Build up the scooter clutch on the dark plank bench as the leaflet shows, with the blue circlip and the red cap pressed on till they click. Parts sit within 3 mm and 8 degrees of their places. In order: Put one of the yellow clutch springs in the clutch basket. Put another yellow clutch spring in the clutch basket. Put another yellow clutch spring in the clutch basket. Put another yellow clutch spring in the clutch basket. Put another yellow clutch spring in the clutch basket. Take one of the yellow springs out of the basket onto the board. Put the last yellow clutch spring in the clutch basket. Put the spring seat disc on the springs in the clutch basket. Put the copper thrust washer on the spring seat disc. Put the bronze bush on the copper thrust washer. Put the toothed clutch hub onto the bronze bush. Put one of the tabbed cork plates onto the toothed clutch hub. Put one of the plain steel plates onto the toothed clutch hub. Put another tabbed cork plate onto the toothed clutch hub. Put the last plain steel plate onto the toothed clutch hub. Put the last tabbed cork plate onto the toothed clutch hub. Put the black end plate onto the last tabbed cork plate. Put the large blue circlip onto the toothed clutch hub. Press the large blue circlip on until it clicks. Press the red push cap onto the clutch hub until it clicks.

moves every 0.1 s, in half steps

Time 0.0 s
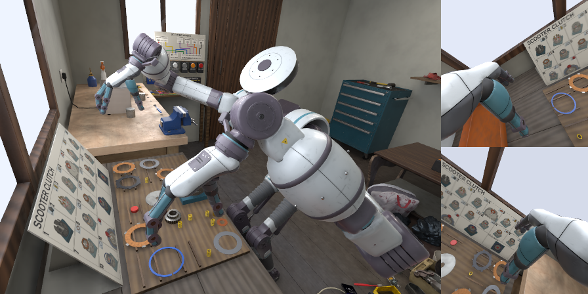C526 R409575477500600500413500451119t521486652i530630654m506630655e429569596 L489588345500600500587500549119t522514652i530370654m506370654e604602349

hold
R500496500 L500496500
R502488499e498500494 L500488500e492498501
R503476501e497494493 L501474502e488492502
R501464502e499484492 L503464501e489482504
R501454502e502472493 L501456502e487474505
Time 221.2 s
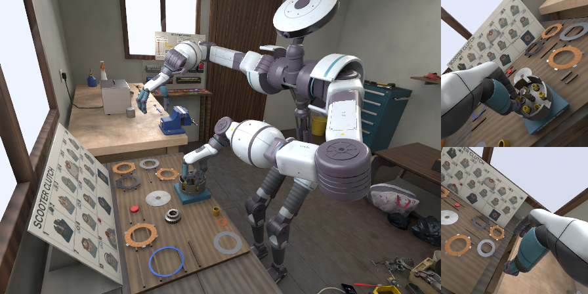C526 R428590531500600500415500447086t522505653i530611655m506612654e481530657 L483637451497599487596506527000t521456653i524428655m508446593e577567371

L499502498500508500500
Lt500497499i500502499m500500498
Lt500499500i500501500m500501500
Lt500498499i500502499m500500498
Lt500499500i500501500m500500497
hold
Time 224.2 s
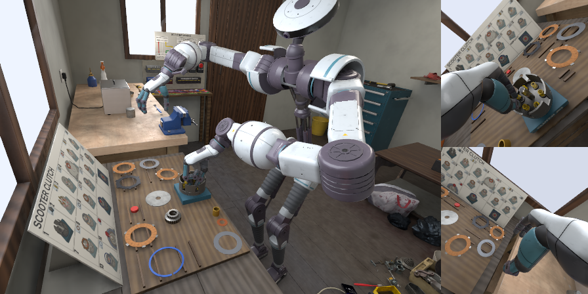C526 R427590531500600500415500447086t522505653i530611655m506612654e481530657 L484637451497599487597506525000t521455654i524429655m508446593e579567371

hold
L500496500
L501492502
L499488503
L499490503498502501500t500501499i500499500
L494494502492508501500
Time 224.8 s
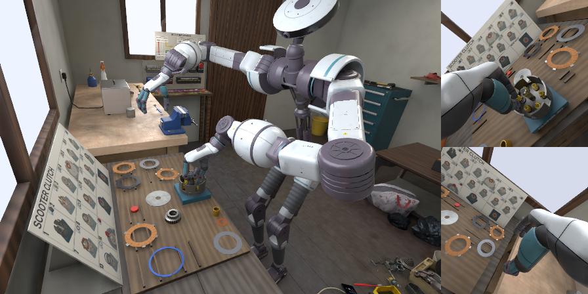C526 R427590531500600500415500447086t522505653i530611655m506612654e481530657 L484635451496599486597507524000t521455653i524428655m508446593e578566371

L493500503483516500500t500502500
L491502505478520500500t500502500i500498500
L492502507478520498500t500503500i499497500
L491502505478520500500e469482509
L491502504477520500500t500503500
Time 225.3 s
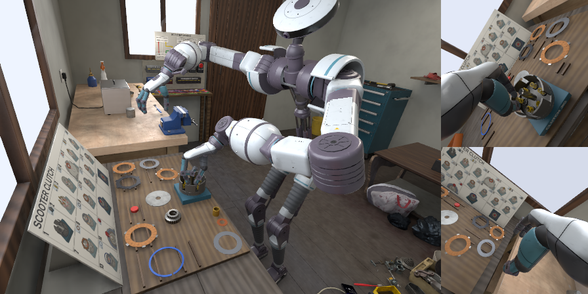C526 R427590531500600500415500447086t522505653i530611655m506612654e481530657 L481636452493595471599509507002t521458653i524426655m508445593e572564372

L491502505477520500500i500498500
L491502505478518500500
L494506502487512499500
L499512503494506500500
L500516500
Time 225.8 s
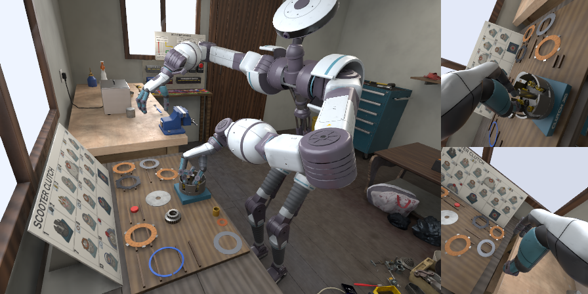C526 R427590531500600500415500447086t522505653i530611655m506612654e481530657 L480637452489590458599509493005t521460653i524424655m508445593e568562374

L501516502498500501500
L500514500497500499500
L501512502
L500510500498500501500
L500508500498500501500
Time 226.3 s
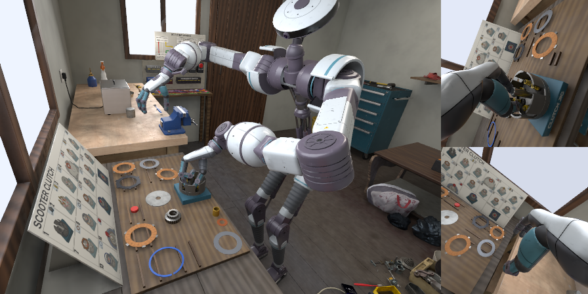C526 R427590531500600500415500447086t522505653i530611655m506612654e481530657 L480640452489589456599509493005t521460653i524424655m508445593e567564375

L500504500498500501500
L500502500
hold
hold
L502500499500504500500e501490497
L502500499500506500500t500499500
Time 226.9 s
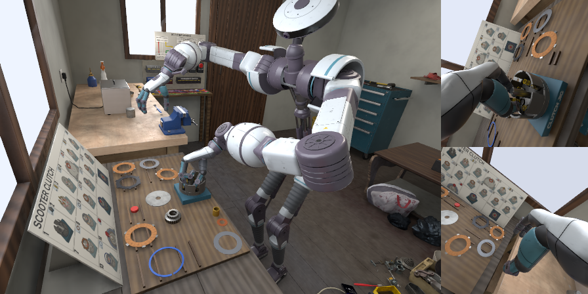C526 R427590531500600500415500447086t522505653i530611655m506612654e481530657 L480641452489589456599509493005t521460653i524424655m508445593e567564375

L499500498500508500500t500498500i500501500
L499500498500506500500m500500498
L499500498500506500500t500498500i500502500m500500501
L502500499500506500500i500501500m500501500
L501500497500506500500t500499500i500501500m500500499
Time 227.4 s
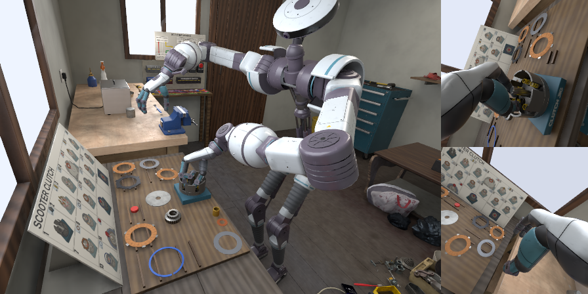C526 R427590531500600500415500447086t522505653i530611655m506612654e481530657 L480641452486589456599509486001t521457653i524425655m509446593e568562374

Lt500498500i500501500m500499500
L500500500500502500500t500499500m500499500
Lt500499500i500501500m500500499
Lt500498500i500502500m500501501
Lt500496500i501504500
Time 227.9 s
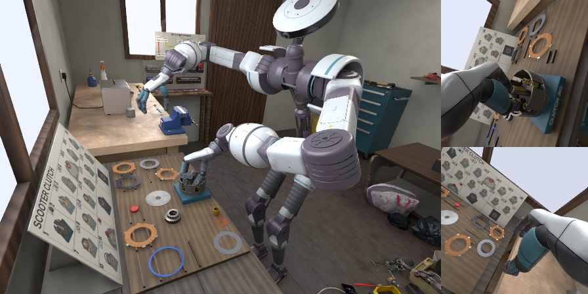C526 R427590531500600500415500447086t522505653i530611655m506612654e481530657 L480641452485589457598509484000t522456653i524427655m509445592e569562373

Lm500500501
Lt500496500i501504500
Lt500499499i500501499m500500499
Lm500500498
Lt500497499i500502499m500500497
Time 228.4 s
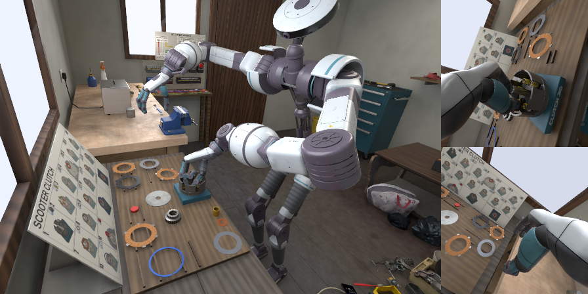C526 R427590531500600500415500447086t522505653i530611655m506612654e481530657 L480641452485589457598509484000t522453653i525429654m509446591e569562373

Lm500500497
Lm500500497
Lt500498500
hold
hold
L499500498504498499500
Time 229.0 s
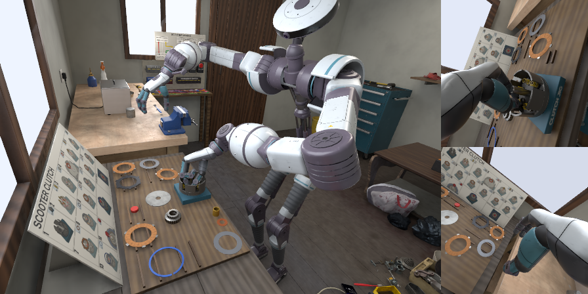C526 R427590531500600500415500447086t522505653i530611655m506612654e481530657 L480641452485589457598509484000t522452653i525430654m509446588e569562373

L499498498506496498500
L501498497506494500500
L501500497506494500500
L501500497506494500500
L501498497506494498500
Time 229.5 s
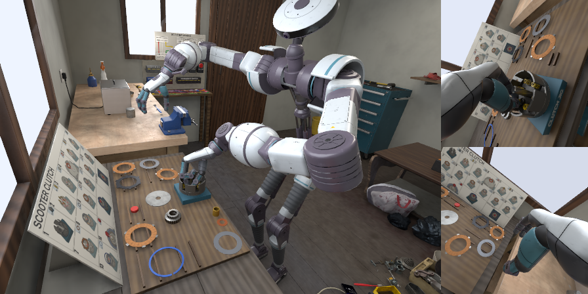C526 R427590531500600500415500447086t522505653i530611655m506612654e481530657 L480640452488591461599509490000t522452653i525430654m509446588e570563373

L501498497506494498500
L501498497506494500500i500502500
hold
hold
hold
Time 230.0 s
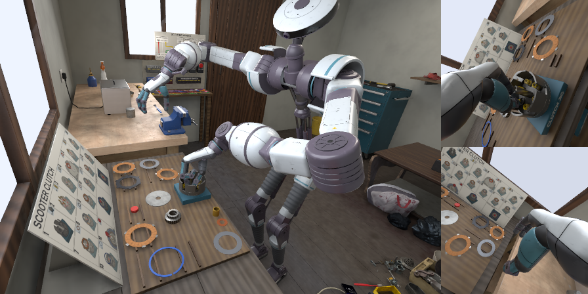C526 R428590531500600500415500447086t522505653i530611655m506612654e481530657 L480640451489593464599509493000t522452653i525430655m509446588e572563373

L501500497502496499500
L501500497504494499500
L501500497506492498500
L501500497506492500500
L503498497506492500500
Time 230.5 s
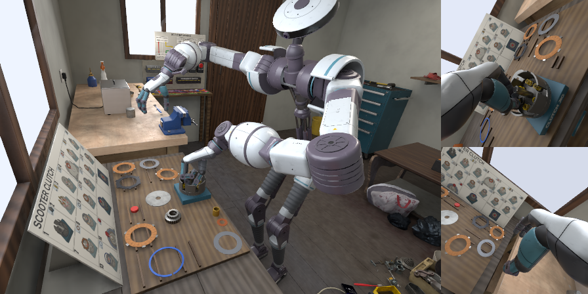C526 R427590531500600500415500447086t522505653i530611655m506612654e481530657 L481640451492594467600508499000t522452653i525430655m509446588e572564373

L503498497506492500500e504498499
L503500497506492500500
L503502497504494500500
L503502497504496499500
L501500497502498499500
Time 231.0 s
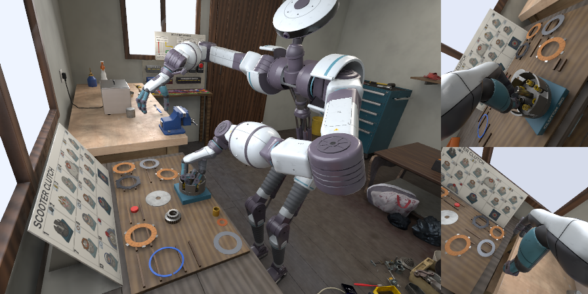C526 R427590531500600500415500447086t522505653i530611655m506612654e481530657 L481640451494596471600508504000t522451653i525431655m509446588e573564372

hold
L501502497
hold
hold
L503502497500498500500
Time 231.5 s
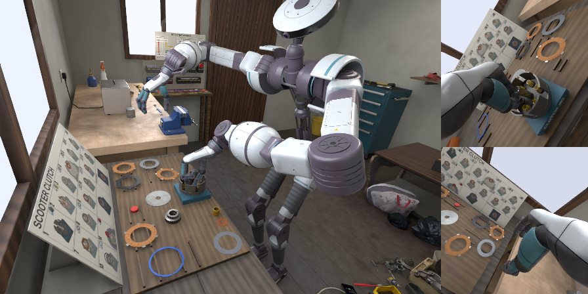C526 R427590531500600500415500447086t522505653i530611655m506612654e481530657 L481640451494596471600508504000t522451653i525431655m509446588e573564372

L503502497500494500500
L504502499500494500500
L503502497498494501500
L503502497500494500500
L503502497500494500500
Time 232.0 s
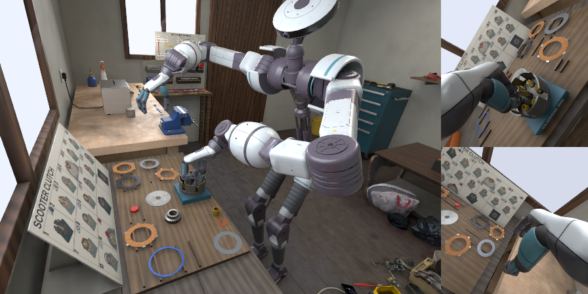C526 R427590531500600500415500447086t522505653i530611655m506612654e481530657 L482640452495596471599508509000t522451653i525432654m509446588e572566373

hold
hold
L500502496499498498500
hold
hold
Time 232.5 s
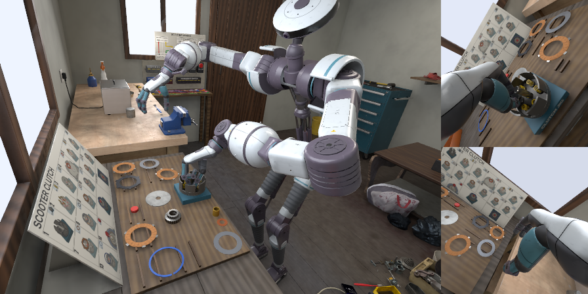C526 R427590531500600500415500447086t522505653i530611655m506612654e481530657 L482640452496596471599508511000t522451653i525432654m509446588e571566373

L500500500500500500500
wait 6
L500502500
hold
hold
L501500502
